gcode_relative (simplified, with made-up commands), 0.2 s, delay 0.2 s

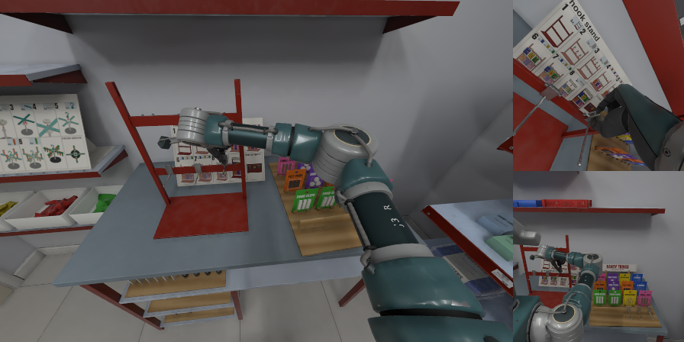R 651 21 230, 13 -27 -95, 99 -7 15, 2, tips 16 35 124, 16 60 125, 7 45 62, -10 43 55, -22 42 51. Base. Camera 140 -15 571, 77 -12 -63, -16 -99 0

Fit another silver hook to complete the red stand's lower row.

G91 G1 X1.3 Y-0.6 Z-1.1 A-0.2 B0.3 C0.5 S0.1
